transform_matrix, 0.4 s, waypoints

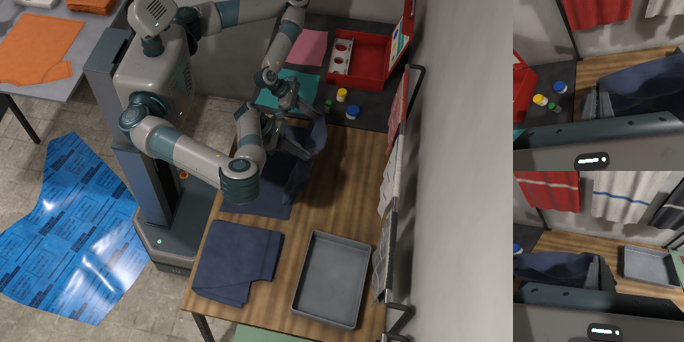R 587 -111 1094, 76 0 -65, 0 -100 0, 3. L 589 148 1002, 77 0 -64, 0 -100 0, 5. Base. Camera 662 -1049 2436, -14 53 -84, 97 22 -2
right matrix: 0.648 0.005 0.762 0.587 0.002 -1.000 0.004 -0.111 0.762 -0.001 -0.648 1.094; gripper: 0.003
left matrix: 0.643 0.002 0.766 0.589 0.004 -1.000 0.000 0.148 0.766 0.003 -0.643 1.002; gripper: 0.005
base: 0.000 0.000 0.000

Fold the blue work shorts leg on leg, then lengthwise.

right matrix: 0.647 0.006 0.762 0.586 0.002 -1.000 0.005 -0.111 0.762 -0.002 -0.647 1.094; gripper: 0.000
left matrix: 0.643 0.003 0.765 0.589 0.003 -1.000 0.000 0.148 0.765 0.002 -0.643 1.002; gripper: 0.007
